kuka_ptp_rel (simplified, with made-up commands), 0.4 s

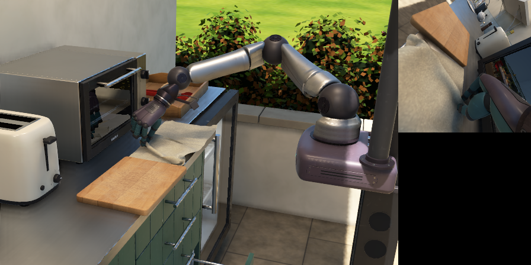R joints 46 75 76 88 -59 36 -48, 644 69 930, 29 -5 -95, 30 95 4, 0, tips 15 31 125, 17 48 125, 6 44 74, -10 40 66, -21 39 60. Torso joints 700. Camera 30 1467 1535, 27 -90 -35, -95 -30 3

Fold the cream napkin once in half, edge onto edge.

PTP_REL {A1 0.12, A2 -0.03, A3 0.04, A4 0.06, A5 0.05, A6 0.04, A7 -0.06}
GRIP(0.0)
SET_thumb({thumb_x 0.0, thumb_y 6.9, thumb_z -0.1})
